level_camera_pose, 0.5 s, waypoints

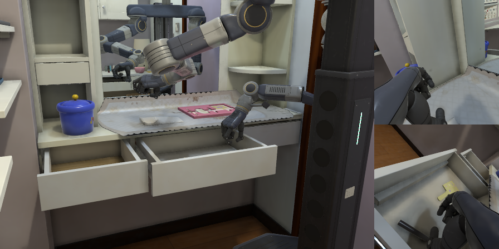R 195 443 1294, 0 100 1, -79 1 -61, 14, tips 17 26 107, 17 67 108, 7 43 75, -10 40 66, -21 39 60. L -186 256 1391, -41 81 42, 91 39 14, 30, tips 16 -16 107, 16 -77 108, 6 -44 74, -10 -40 66, -21 -39 60. Base. Camera 1143, 0 27 96, 100 0 0
R549611574500600501421501439014t500500500i500500500m500500500r500500500l500500500 L454564598459581542591539514030t500500500i500500500m500500500r500500500l500500500 B500500500

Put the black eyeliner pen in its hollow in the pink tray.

R552628576500600500420500440014l501500500 Lt500499500r500500499
